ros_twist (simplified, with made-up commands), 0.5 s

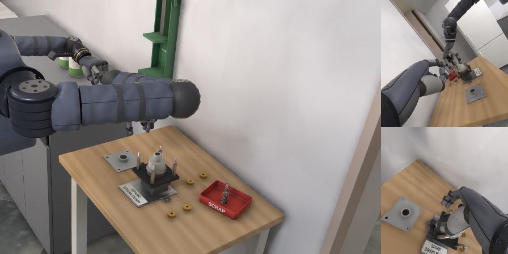R 496 -30 169, 1 -1 -100, 100 -5 1, 42, tips 15 18 124, 24 76 125, 7 76 125, -10 40 66, -21 39 59. L 502 223 202, 3 -64 -77, -3 77 -64, 0, tips 32 -78 95, 29 -109 121, 6 -40 64, -10 -38 59, -22 -37 55. Camera -303 -1082 958, 61 62 -50, 76 -64 12

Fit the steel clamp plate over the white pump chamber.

right_twist: {linear: {x: -0.003, y: 0.142, z: -0.132}, angular: {x: 0.02, y: 0.02, z: 0.00}}
right_gripper: {position: 0.042}
right_thumb: {thumb_x: 0.000, thumb_y: 0.000, thumb_z: 0.000}
right_index: {index_x: 0.000, index_y: 0.000, index_z: 0.000}
right_middle: {middle_x: 0.000, middle_y: 0.000, middle_z: 0.000}
right_ring: {ring_x: 0.000, ring_y: 0.000, ring_z: 0.000}
right_little: {little_x: 0.000, little_y: 0.000, little_z: 0.000}
left_twist: {linear: {x: 0.000, y: 0.000, z: 0.000}, angular: {x: 0.00, y: 0.00, z: 0.00}}
left_gripper: {position: 0.000}
left_thumb: {thumb_x: 0.000, thumb_y: 0.000, thumb_z: 0.000}
left_index: {index_x: 0.000, index_y: 0.000, index_z: 0.000}
left_middle: {middle_x: 0.000, middle_y: 0.000, middle_z: 0.000}
left_ring: {ring_x: 0.000, ring_y: 0.000, ring_z: 0.000}
left_little: {little_x: 0.000, little_y: 0.000, little_z: 0.000}
